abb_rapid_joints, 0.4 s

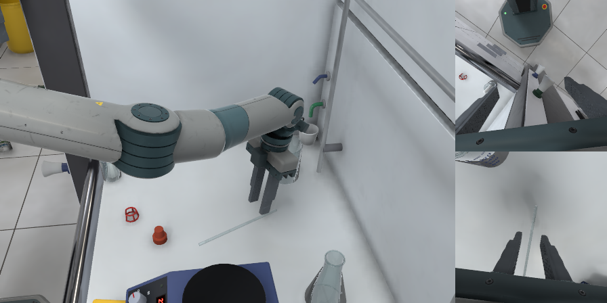R joints 68 60 -79 57 -92 86 16, 579 -639 55, -17 6 -98, -36 -93 0, 36. L joints 107 14 -75 126 -65 95 -65, 363 -2 398, 0 0 -100, 0 100 0, 128. Torso joints 864. Camera -66 -1047 813, 62 48 -62, 62 -79 0
T_ROB_R: MoveAbsJ [67.5,60.5,-79.1,56.7,-91.5,86.3,16.5], vmax, fine, tool0;
T_ROB_R: g_MoveTo 36.3;
T_ROB_L: MoveAbsJ [107.3,14.4,-74.7,125.8,-65.0,95.3,-65.1], vmax, fine, tool0;
T_ROB_L: g_MoveTo 128.0;
Set_torso [863.8];

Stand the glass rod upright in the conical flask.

T_ROB_R: MoveAbsJ [66.4,60.1,-79.2,56.0,-91.3,85.1,16.0], vmax, fine, tool0;
T_ROB_R: g_MoveTo 30.2;
